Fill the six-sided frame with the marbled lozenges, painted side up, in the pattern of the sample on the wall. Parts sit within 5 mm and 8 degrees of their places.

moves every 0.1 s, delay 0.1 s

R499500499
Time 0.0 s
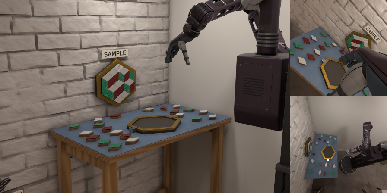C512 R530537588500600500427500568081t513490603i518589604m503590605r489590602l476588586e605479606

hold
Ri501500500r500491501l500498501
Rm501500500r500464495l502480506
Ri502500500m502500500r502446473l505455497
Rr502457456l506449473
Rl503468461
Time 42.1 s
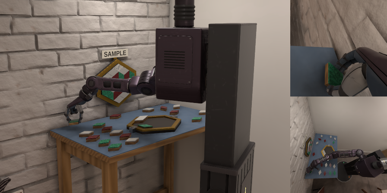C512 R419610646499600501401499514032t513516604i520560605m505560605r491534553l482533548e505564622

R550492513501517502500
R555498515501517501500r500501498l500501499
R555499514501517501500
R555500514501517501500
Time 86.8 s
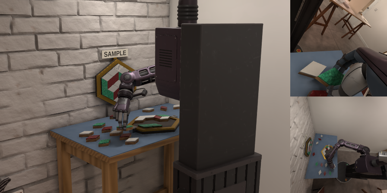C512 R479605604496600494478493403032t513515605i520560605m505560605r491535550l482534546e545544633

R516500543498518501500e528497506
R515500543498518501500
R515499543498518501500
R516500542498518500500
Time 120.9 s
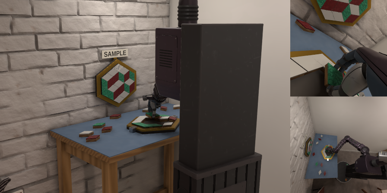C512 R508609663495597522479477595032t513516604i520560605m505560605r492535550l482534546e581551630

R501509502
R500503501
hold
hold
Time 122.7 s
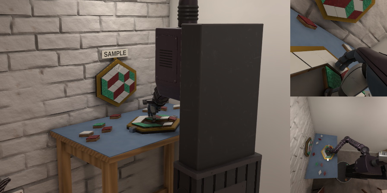C512 R508613664494597523479477595049t513509605i520570605m505570605r492535554l482534548e580554629

R499499505l501499502
hold
R501498497
R502490495500498500500
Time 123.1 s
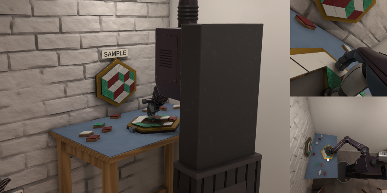C512 R507613666494597522479477595049t513509605i520570605m505570605r492534555l482533550e579554629

R501477496499495500500e510485504
R494474494499492499500e506482506
R484485488498488498500
R470495481497486497500
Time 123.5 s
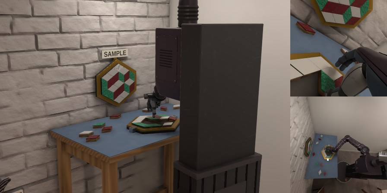C512 R507606665493597521473478594048t513509605i520570605m505570605r492534556l482532550e582549631

R458500475497485497500
R452500471497485498500e466503504
R450499468497485498500e463500504
R450499468497485497500
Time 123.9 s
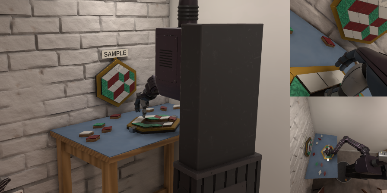C512 R492605655493599516453483587048t513509605i520570605m505570605r492534556l482532550e572549632

R451499469497485497500
R451499469497485498500
R451499469497485498500e459499495
R450499468497485498500e457497493
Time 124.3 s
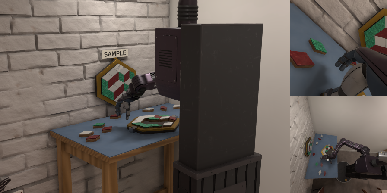C512 R471605642494599510435489575048t513509605i520570605m505570605r492534556l482532550e555550632

R451499468497485498500e456497490
R450499468497485498500e456497486
R451500469497485498500e456496483
R455507472497485498500
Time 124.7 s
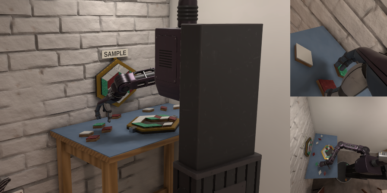C512 R451605630496600504420494560048t513509605i520570605m505570605r492534556l482532550e537549628

R464519477497485498500
R477522484498488499500
R490513493
R499503498500499500500
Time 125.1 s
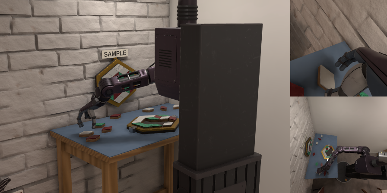C512 R436611620499600500409499542048t513509605i520570605m505570605r492534556l482532550e523550620

hold
hold
hold
R500500499
hold
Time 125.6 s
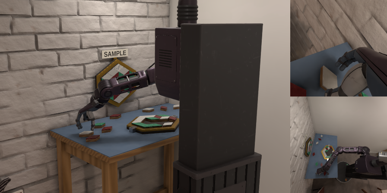C512 R435612620499600500409499541048t513509605i520570605m505570605r492534556l482532550e522551619

R501501499
hold
hold
hold
R499508499500499500500t500505500i500495500m500495500
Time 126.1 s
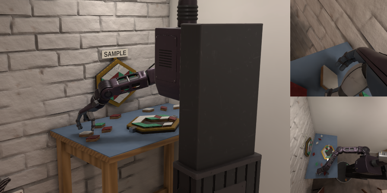C512 R435612620499600500409499541048t513509605i520570605m505570605r492534556l482532550e522551619

R499516499501498499500
R499513498t500505500i500495500m500495500
R499505498t500504500i500495500m500495500
Rt500504500i500495500m500495500
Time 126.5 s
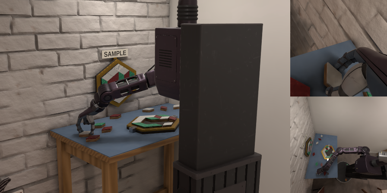C512 R435617620500600500408500540039t513513605i520565605m505565605r492534556l482532550e521553617

Rt500504500i500495500m500495500
Rt500499500i500495500m500495500
R500498499t500503500i500499500m500499500
R500489499t500507499i500498500m500498499r500500498l500501499
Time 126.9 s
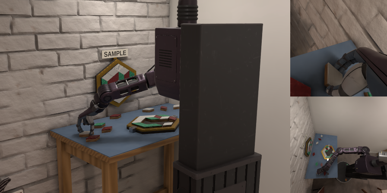C512 R435617620500600500408500540033t513515605i520561606m505560606r492534556l482532550e521553617

R502479500t501509499m500499499l500500498
R512472503499499499500t501509499i499497499m500496499r500500497e512483517
R525470508499498498500i499496499l500500498e523479524
R539480513499498498500t500507499r500500498l500500498e535485526
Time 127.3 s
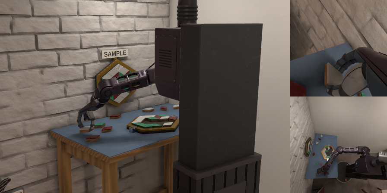C512 R437610620500600500408500539032t513516605i520561606m505561605r492534554l482533548e523549621

R549492517499498498500r500500498e545491525
R554499518499498497500
R555500518499498497500r500501498l500501499
R555500518499498498500
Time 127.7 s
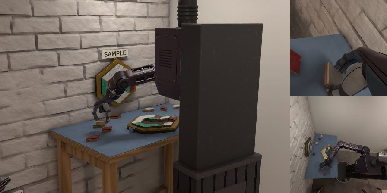C512 R455605627503600499407503537032t513516605i520561605m506560606r492533551l482533546e540545631

R554501518499498498500
R554501518499498497500e550490507
R553500517e548487504
R553499518499499498500
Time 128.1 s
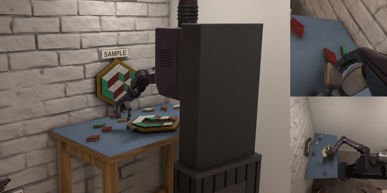C512 R478605635506600498406506534032t513516605i520561605m506560606r492534550l482534546e562542635

R553499518499498497500
R553500518499498497500
R553500518499498498500
R553500518499498498500
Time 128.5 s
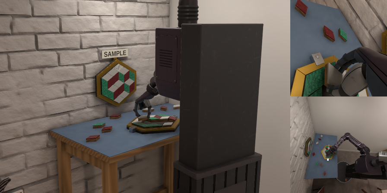C512 R500605643509600497406510532032t513516605i520561605m506560606r492534550l482534546e582537634

R551500517
R543504515500499497500e529490489
R532507511500499497500e517493493
R517505506500499498500
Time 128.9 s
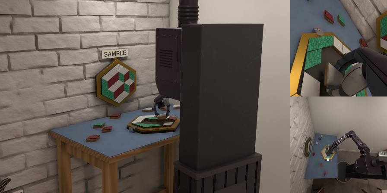C512 R521605650511599496405512530032t513516605i520561605m506560606r492534550l482534546e597533629

hold
hold
hold
hold
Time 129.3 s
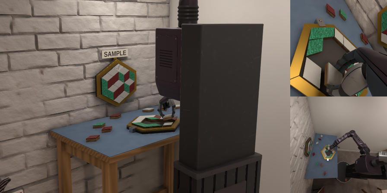C512 R526607652513599496405513529032t513516605i520561605m506560606r492534550l482534546e600532628

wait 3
R499500498503499498500
R500501497507499497500
R500502497510499497500
R501502497510499497500
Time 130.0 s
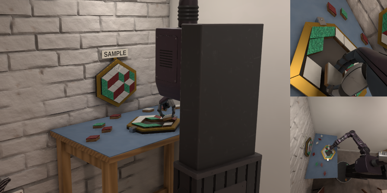C512 R526607652515599501405514529032t513516605i520561605m506560606r492534550l482534546e599532629

R500504498
R500506498502500499500
R498505494
R497502491499500500500
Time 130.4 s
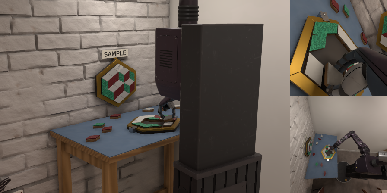C512 R526609651518598510406514529032t513516605i520561605m506560606r492534550l482534546e599534628

R498502495493500502500
R501504502487500504500
R501506505489500504500
R500507503
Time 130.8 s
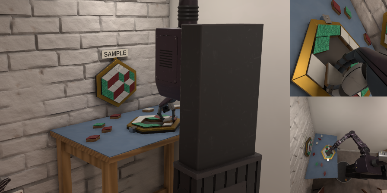C512 R526611650516599501405515528032t513516605i520561605m506560606r492534550l482534546e599534629

R500507499
R500505498
hold
hold
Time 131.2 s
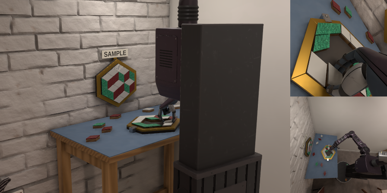C512 R526613650514599497405514527032t513516605i520561605m506560606r492534550l482534546e598535629

hold
Rt500504500i500498500m500498500
Rt499500500i500500501m500499500
Rt500498500i500502500m500502500
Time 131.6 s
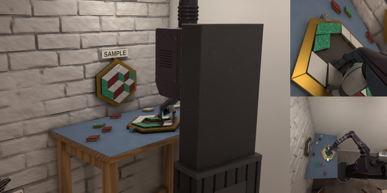C512 R526613650514599497405514527033t512515605i520561606m506560606r492534550l482534546e598535629

Rt500496500i500504500m500504500
Rt500492499i500509499m500510499r500500501l500500501
Rt500495500i500507500r500500502
Rm500505500
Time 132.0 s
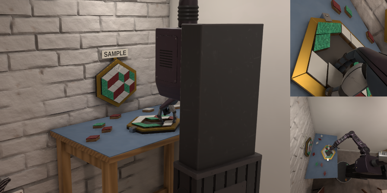C512 R526614650514599497405514527045t512510605i520567605m506567605r492534550l482534546e598535629

Rr500500502l500500501
R502499498l500500501
R506499496r500500502l500500501
R509500496l500500501
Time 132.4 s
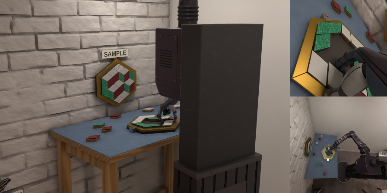C512 R527613650514599497405514527049t512508605i520569606m506570606r492534553l482534547e598535629

R507500497r500499503l501499503
hold
R497498500l500500501
R495490500
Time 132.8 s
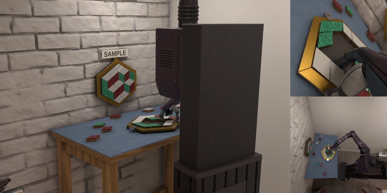C512 R529614649514599497405514527049t512508605i520570606m506570606r492533556l482533550e601534628

R496477500
R492474500501500501500l500500501
R481484499501501502500
R466494499500501502500e476501512
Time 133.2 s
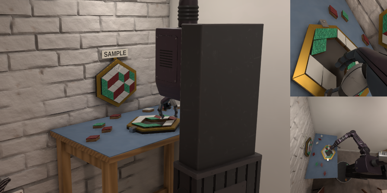C512 R526606650513599497405513528049t512508605i520569606m506570606r492533556l482533550e601532628

R453499500500501502500e464503516
R445500500501501502500
R443500500501500503500
R444499499501500503500
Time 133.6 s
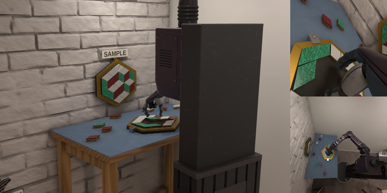C512 R507605650510599497405510529049t512508605i520569606m506570606r492533556l482533550e588533633

R444499499501501502500
R444500499501501502500
R444499499501501503500
R444499499501501503500e449504498
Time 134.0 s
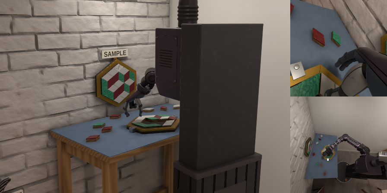C512 R483605650507600498405507530049t512508605i520569606m506570606r492533556l482533550e568537636

R444499500501501503500
R445499500502501503500
R445499499
R449506499502500502500
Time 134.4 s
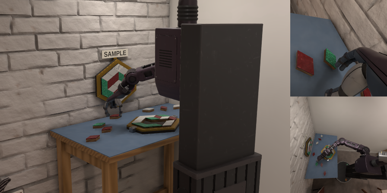C512 R460605650503600499405504531049t512508605i520569606m506570606r492533556l482533550e546540634

R459519500501500503500
R474523500501501503500
R489514500
hold
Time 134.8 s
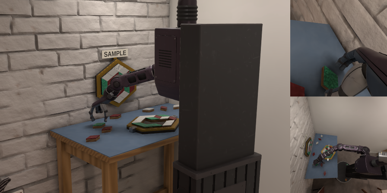C512 R445612650501600499405501532049t512508605i520569606m506570606r492533556l482533550e528546625

R501500500501500500500
hold
hold
R500508500t500503500i500496500m500495500
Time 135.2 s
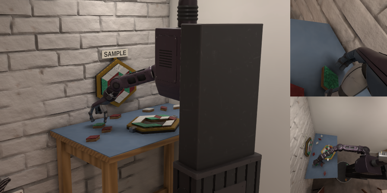C512 R445612650500600500405500532049t512508605i520569606m506570606r492533556l482533550e527547624

R500516500
R500513499t500504500i500495500m500495500
R500505499t500504500i500495500m500494500
Rt500504500i500494500m500494500
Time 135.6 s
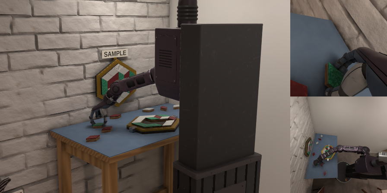C512 R445617651500600500405500532041t512512605i520565606m506565606r492533556l482533550e526550622

Rt500505500i500494500m500494500
Rt500505500i500494500m500494500
R500497499t500501499i500498499m500499499
R500489499500503500500t501506499i500497499m500497499r500501499l500500499
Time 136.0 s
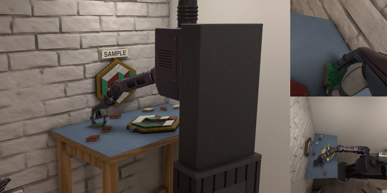C512 R445617651500600500405500532033t512514605i520559606m506559606r492533556l482533550e526550622

R502479499500507500500t501508499r500500498l500500498
R512471500500511500500t501508499r500500497l501500498e520476519
R524470501500515500500i499496500l501500498
R539480503500517500500i499496499m499496499r500500498l501500498
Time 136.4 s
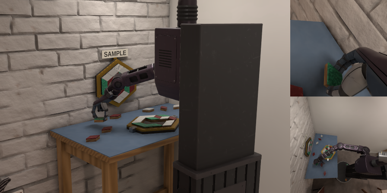C512 R448608651500600500409500542032t513515605i520559605m506559606r492533553l482533549e530544627

R549492504500517500500r500500498l500500498
R554499505500516500500
R554500505500517500500
R554500504499517500500t500507499r499501499l500501499e546499506
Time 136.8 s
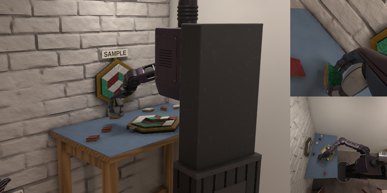C512 R469605654500600501422499563032t513514605i520559605m505559606r492533551l482533546e549540634

R553501504499517500500
R553500504500516499500
R554500504500517499500
R554500505499517499500r500501499l500500499
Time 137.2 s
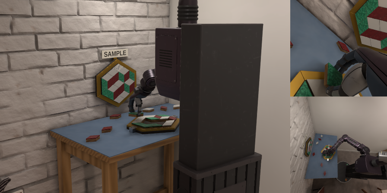C512 R491605656500600501439499580032t512514605i520559605m505559606r491534551l482534546e568540636

R553500505499517500500e542496493
R553500505500516500500e540492492
R552501504500516499500
R544505503500517499500
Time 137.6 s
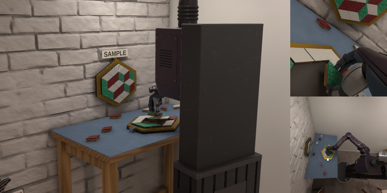C512 R513605658499600500460500592032t512514605i520559605m505559606r491535550l482534545e585539633

R532509502500516499500
R517507501500510500500
hold
hold
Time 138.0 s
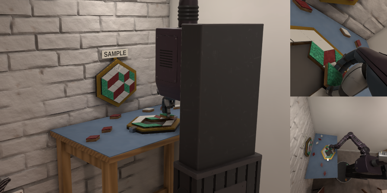C512 R525608659500600500478500597032t512514605i520559605m505559606r491535550l482534545e594539630

hold
R501500500503498505500
R502501501505497510500
R502504500504498509500
R501506499
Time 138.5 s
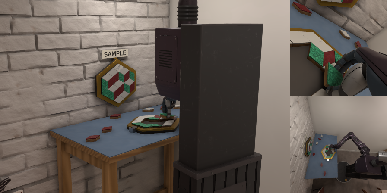C512 R525608660493600503476495597032t512514605i520559605m505559606r491535550l482534545e597540628

R501504497
R501502496500500498500
R499503497498500492500
R496504500496500487500t499507499m501497499
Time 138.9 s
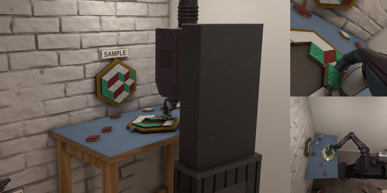C512 R526610659490599505475493597032t512514605i520559605m505559606r491535550l482534545e598541627

R495504501496500489500
R497503501
R499501500
hold
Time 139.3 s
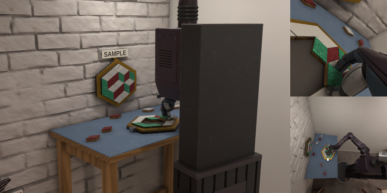C512 R525611660503600500475501597032t511514604i520558605m506559605r491535550l482534545e592541630

hold
Rt501505499i500498500
Rt500502500i500499500m500499500
Rt500499500i500501500m500501500
Rt500497500i500504500m500504500
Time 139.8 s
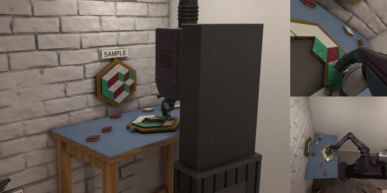C512 R525611660503600500475500597032t511514604i520558605m506559605r491535550l482534545e592541630

Rt500495500i500506500m500506500
Rt501493500i500512500m500512500r500499502l500500501
Rt501497500i500512500m499512500r500498503
Rt501500500i500511500m499510499l501498503
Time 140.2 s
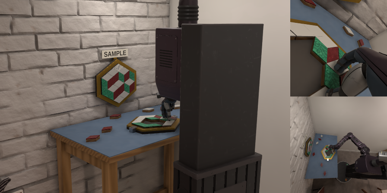C512 R525611660503600500475501597043t511509604i520563605m506565605r491535550l482534545e592541630

R500498499t501502500i500507500m499507499r500499502
R500488499500497500500m499503500r500500502l501499503
R498478498500494500500i501500500m500497500
R489482492500490500500i500496500m500495501r500500501e502489502
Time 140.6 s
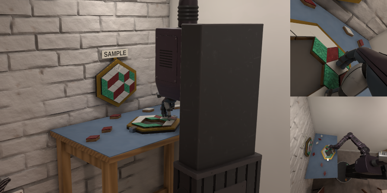C512 R525610660503600500473501596054t512509604i520575605m505575604r492533553l482532548e593540630

R477492484500487500500i500495500r500500501l500500501e493497504
R464498476500485501500r500501501l500500501e481502507
R456500470499485501500
R452500467499485500500
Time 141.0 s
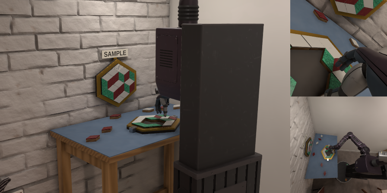C512 R517605654503600501457500590049t513509604i520570605m505570605r492533555l482533550e590538632

R451500466500485500500
R452500466500485501500e462507506
R453499466500485501500e461505504
R452499466500485501500e459505502
